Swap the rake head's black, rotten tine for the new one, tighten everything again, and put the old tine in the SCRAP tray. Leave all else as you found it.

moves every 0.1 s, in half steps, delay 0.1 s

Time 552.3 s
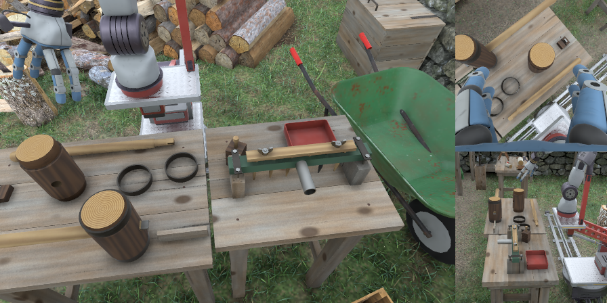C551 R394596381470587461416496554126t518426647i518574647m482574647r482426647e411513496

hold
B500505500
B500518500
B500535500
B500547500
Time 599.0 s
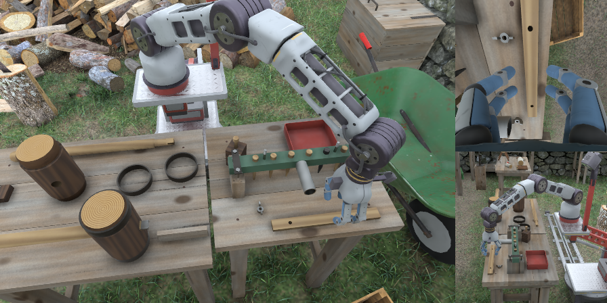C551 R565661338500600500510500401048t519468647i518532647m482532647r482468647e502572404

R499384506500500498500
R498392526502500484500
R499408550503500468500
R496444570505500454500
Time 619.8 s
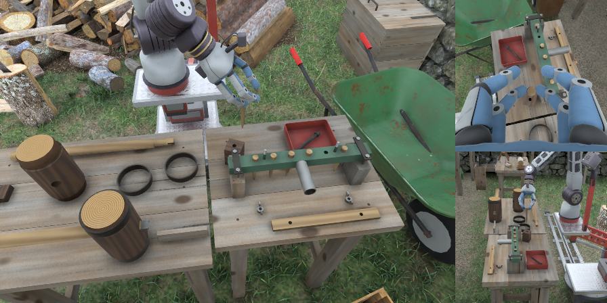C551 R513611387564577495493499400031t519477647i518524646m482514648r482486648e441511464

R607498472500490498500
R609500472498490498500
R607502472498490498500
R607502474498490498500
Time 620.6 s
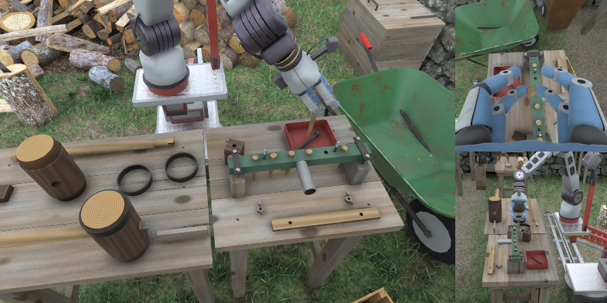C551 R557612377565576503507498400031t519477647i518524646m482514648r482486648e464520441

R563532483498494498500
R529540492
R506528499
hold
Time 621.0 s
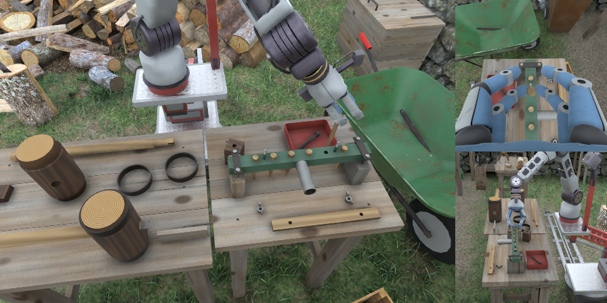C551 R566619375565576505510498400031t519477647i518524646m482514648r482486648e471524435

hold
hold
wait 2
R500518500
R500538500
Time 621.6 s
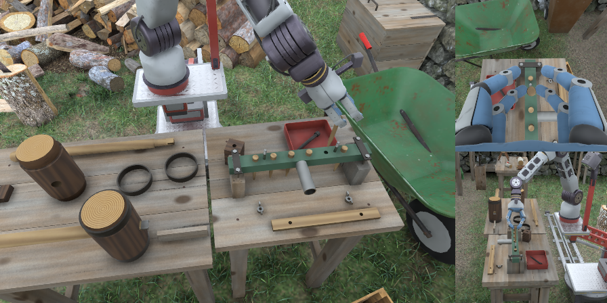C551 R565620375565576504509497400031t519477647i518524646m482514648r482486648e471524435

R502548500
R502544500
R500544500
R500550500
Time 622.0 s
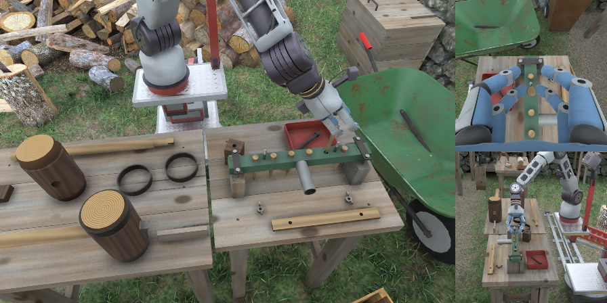C551 R566630375565576504509498400031t519477647i518524646m482514648r482486648e474527431

R500558500
R500568500
R500564500
R500556500
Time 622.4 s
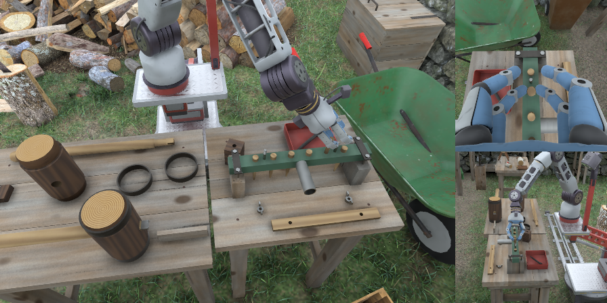C551 R566642375565576504509498400031t519477647i518524646m482514648r482486648e478532426

R500546500
R500536500
R500520500
R500508500
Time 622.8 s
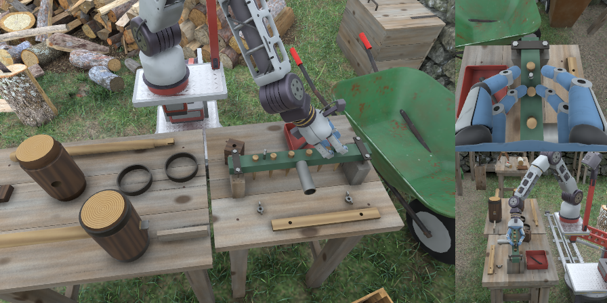C551 R566650375565576504509498400031t519477647i518524646m482514648r482486648e481535423

hold
hold
Rt500496500i500504500m500504499r500496499
hold
Rt500496500
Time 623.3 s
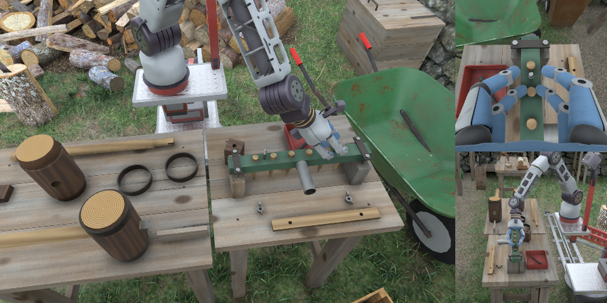C551 R566650375565576504509498400036t519474647i518526646m482516647r482484647e481535423

Rm500505500r500495500
Rm500507501r500493501
Rm500507501r500492502
Rm500506501r500491502
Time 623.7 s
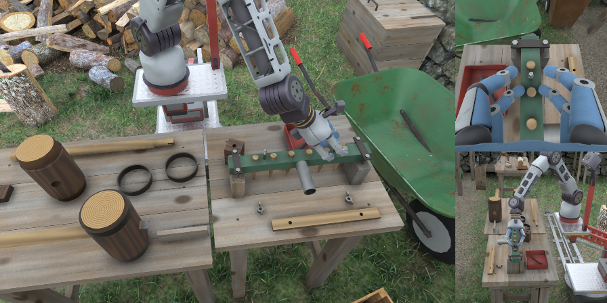C551 R566650375565576504509498400039t519472647i518528646m482523648r482479647e481535423

Rr500491502
Rr500494500
Rm500502499r500498499
hold
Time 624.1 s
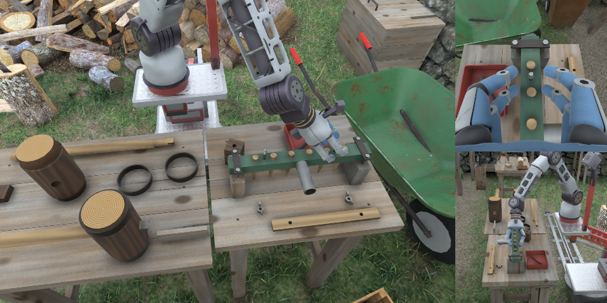C551 R566650375565576504509498400039t519472647i518528646m482526648r482471648e481535423

Rr500501499
R500494498i500501500m500502499r500500499
R501468496500500502500t500496500i500504500m500505499r500496499
R500442488499500506500t500495500i500505501m500506500
R501444464499500518500i500504500
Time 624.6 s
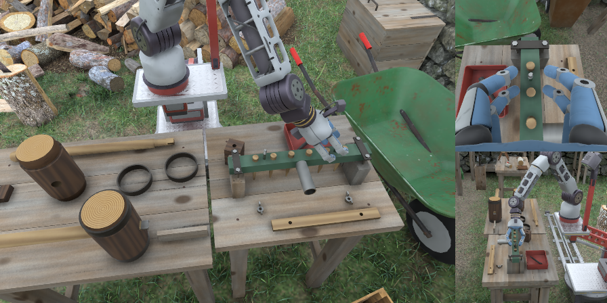C551 R566646374564576504509498400043t519470647i518529646m482529646r482470647e479533425

R502466436499500532500
R503484413497500544500m500501500
R501494397496500552500
R502508389496502554500
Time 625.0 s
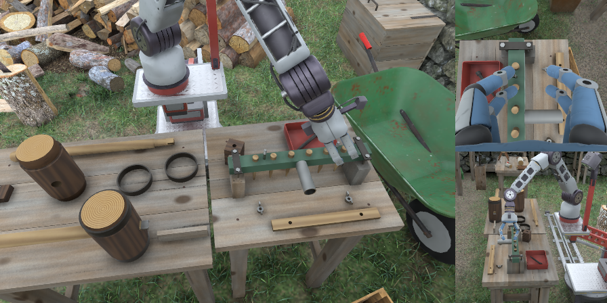C551 R566639361545589504511499401049t519467647i518532646m482533647r482468647e484539420

R502520395496502554500
R501534409497502550500
R502566436496502540500
R501594464496502528500
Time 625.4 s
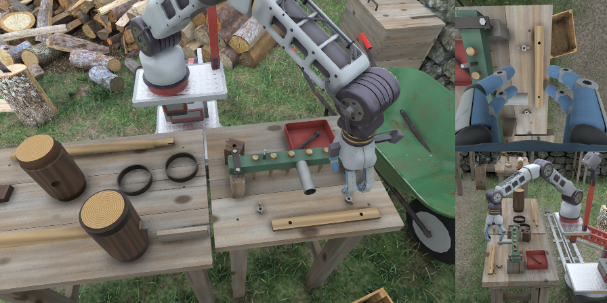C551 R565645341511599502510501400049t519467647i518532646m482533647r482468647e498562407

R502608486498500516500
R503608494499500508500
R502592500
R502568502
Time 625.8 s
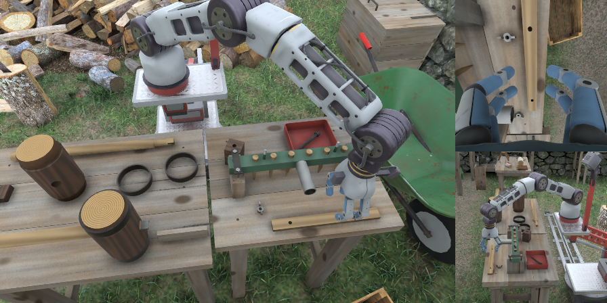C551 R565666338500600500509500400049t519467647i518532646m482533647r482468647e503575403

R500536500
hold
hold
hold
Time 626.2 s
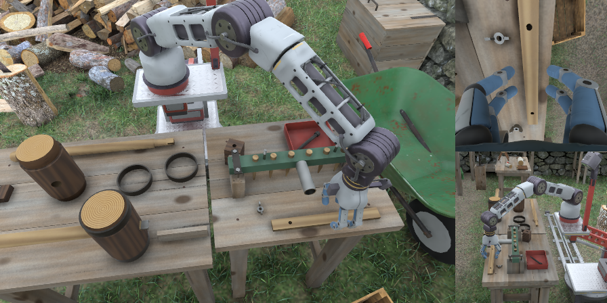C551 R565673338500600500509500400049t519467647i518532646m482533647r482468647e504577403

R500522500500498500500t500502500i500498500m500498500r500502500
R502542500t500505500i500495500m500495500r500505500
R502550500t500505500
R502536500t500505500i500495500m500494500r500505500
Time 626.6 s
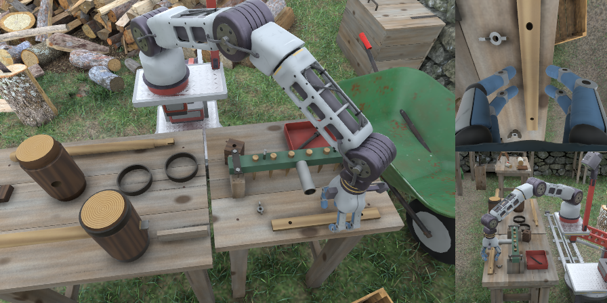C551 R565679338500600500510500401042t519471647i518529646m482529647r482471647e505581402

R500520500t500505500i500495500m500494500r500505500
Rt500505500i500495500m500494500r500505500
Rt500505500i500495500m500494500r500505500
R500502500t500505500i500495500m500494500r500505500
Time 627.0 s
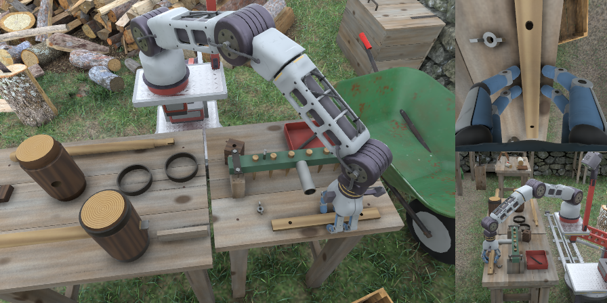C551 R565682338500600500510500401031t519477647i518524646m482523647r482477647e505582401

Rt500505500i500495500m500494500r500505500
Rt500501500i500499500m500499500r500502500
Rt500508497i500489496m500488496r500511496
Rt500515493i500478491m500477490r500522491
Rt500521490i500470486m500469485r500529486
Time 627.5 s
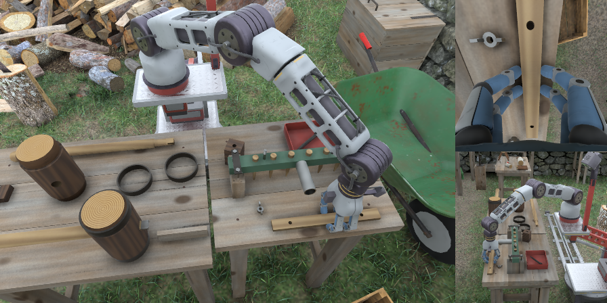C551 R565682338500600500510500401026t519480647i518521646m482521647r482479646e505582401

Rt500520491i500471487m500470486r500528487
R500498500
R500486500t500519492
R500472500
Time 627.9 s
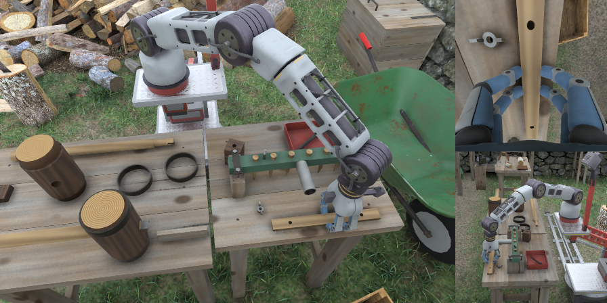C551 R565682338500600500510500401024t519481646i518521646m482520646r482480646e505582401

R500450500
R500434500
R500412500
R500398500
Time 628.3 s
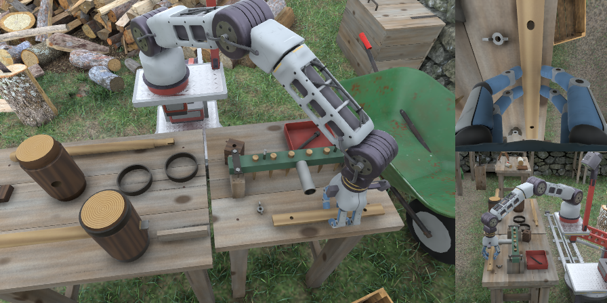C551 R565671338500600500510500401024t519481646i518521646m482520646r482480646e503575403

R500386502
R497388504
R494392515
R485406534
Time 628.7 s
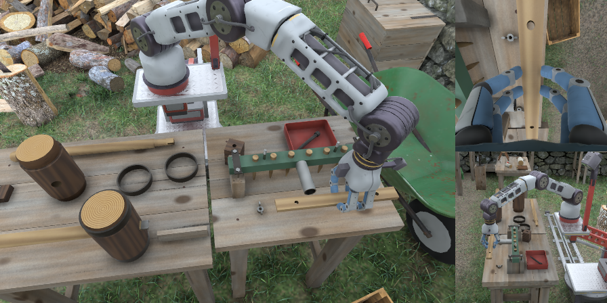C551 R565649338500600500510500401024t519481646i518521646m482520646r482480646e500566407

R472436565
R460470589
R454490602
R454498602
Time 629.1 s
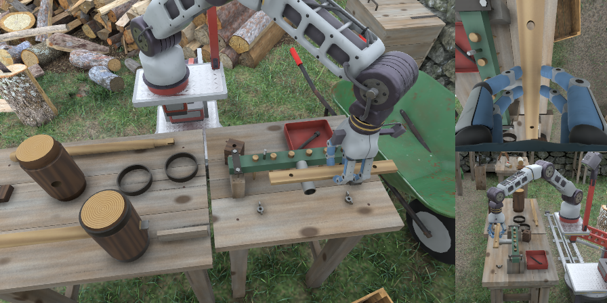C551 R559637352500600500510500401024t519481646i518521646m482520646r482480646e493546419

R457504597
R463508585
R473516559
R485524532
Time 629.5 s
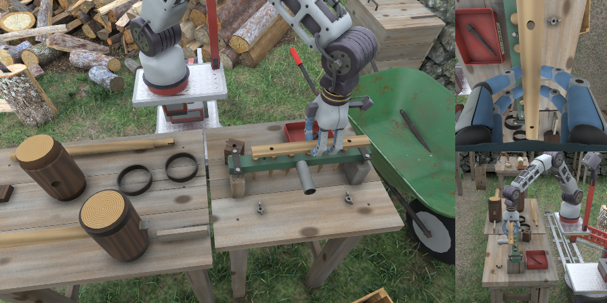C551 R551638371501600500510499401024t519481646i518521646m482520646r482480646e486534430

R494520511
hold
hold
hold
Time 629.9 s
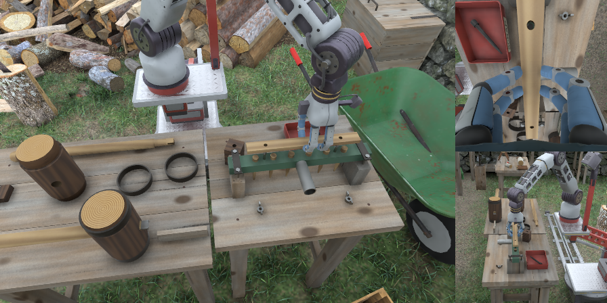C551 R549641373500600500510500401024t519481646i518521646m482520646r482480646e486534430

R500504498
R500510498
R500514498
R500512500
hold
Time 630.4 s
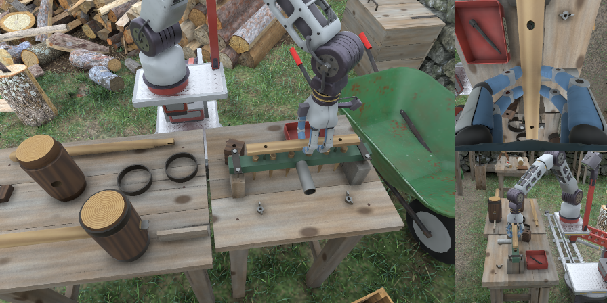C551 R549643373500600500510500401024t519481646i518521646m482520646r482480646e487535429

hold
R500502500500498502500
hold
hold
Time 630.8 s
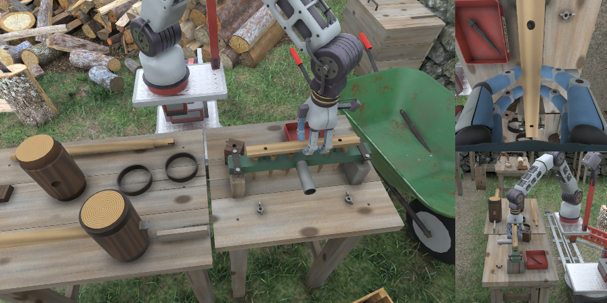C551 R549644373500600500511500401024t519481646i518521646m482520646r482480646e487535429

R500490502
R500482502
R500484500
hold
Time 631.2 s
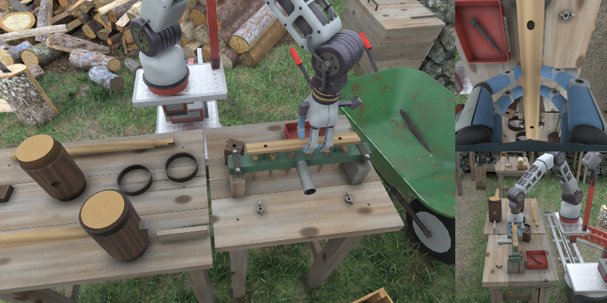C551 R549642373500600500511500401024t519481646i518521646m482520646r482480646e486534430

hold
hold
R500504500
R500508500
R500510500
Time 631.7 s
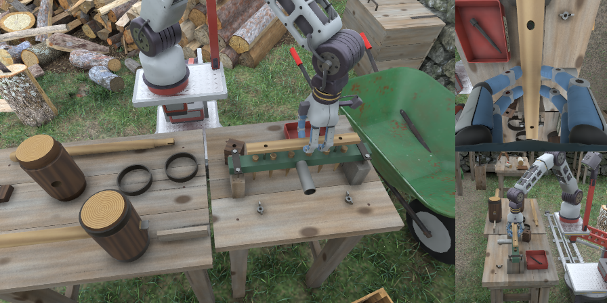C551 R549642373500600500511500401024t519481646i518521646m482520646r482480646e487535429

R500508500
R502506500
R502502500
R502500502
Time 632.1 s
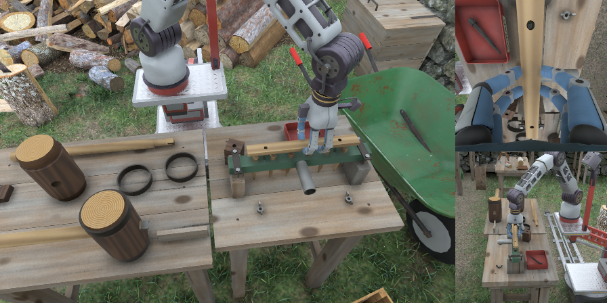C551 R550644373500600500511500401024t519481646i518521646m482520646r482480646e487535429

hold
R497500504
R496500501
R494500497
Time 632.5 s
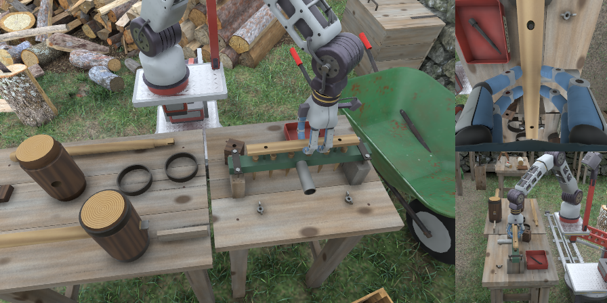C551 R549644374500600500511500401024t519481646i518521646m482520646r482480646e487535429

R497500493
R501500494
R503500496
R502500498
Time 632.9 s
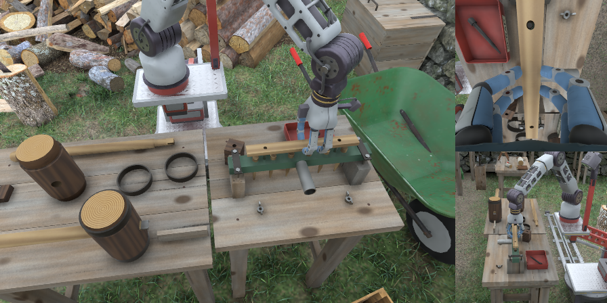C551 R549644373500600500511500401024t519481646i518520646m482520646r482480646e487535429

R502500500
hold
R500502500
R500502500
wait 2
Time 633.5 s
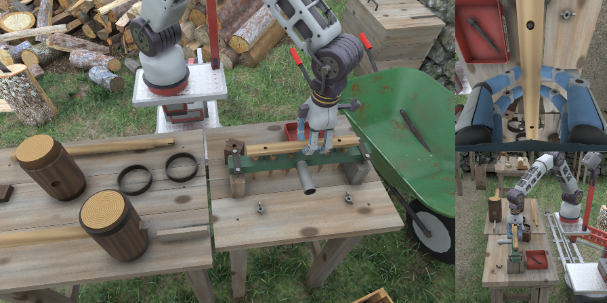C551 R549644373500600500511500401024t519481646i518520646m482520646r482480646e487535429

R500512500
R500522500
R500528500
R500524500
R500516500
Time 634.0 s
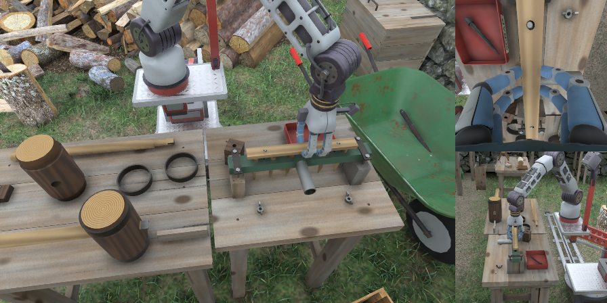C551 R549648373500600500511500401024t519481646i518520646m482520646r482480646e489537428

hold
hold
R500500500t500514495i500478491m500478491r500521492
Rt500505499i500492498m500492498r500508498
Rt500499500i500500501m500500501r500500501
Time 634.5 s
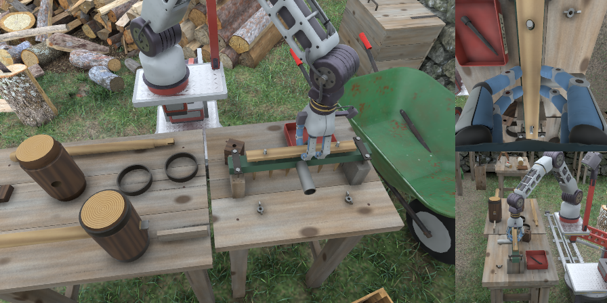C551 R549650373500600500511500401024t519480646i518520646m482520646r482480646e489537428

Ri500501500m500501500r500499500
Rt500500499
Rt500500499i500501499m500501499r500500499
Rt500498499i500502499m500502499r500498499
Rt500497500i500503500m500503500
Rm500502500r500498500
Rm500502500
